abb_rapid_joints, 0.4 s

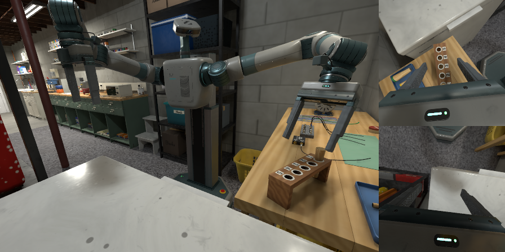R joints 106 3 -85 57 -80 103 -124, 693 28 252, 0 0 -100, 0 100 0, 128. L joints 47 112 -58 101 122 -54 -41, 431 671 128, 46 -21 -86, -43 -91 0, 100. Torso joints 643. Camera 975 659 325, -78 -55 -30, -56 82 -5
T_ROB_R: MoveAbsJ [105.9,2.9,-84.8,57.3,-79.7,103.4,-123.6], vmax, fine, tool0;
T_ROB_R: g_MoveTo 128.0;
T_ROB_L: MoveAbsJ [47.1,111.7,-57.7,100.9,122.4,-54.5,-40.8], vmax, fine, tool0;
T_ROB_L: g_MoveTo 100.0;
Set_torso [643.0];

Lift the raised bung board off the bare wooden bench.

T_ROB_L: MoveAbsJ [46.6,109.3,-64.1,101.0,121.4,-47.7,-42.8], vmax, fine, tool0;
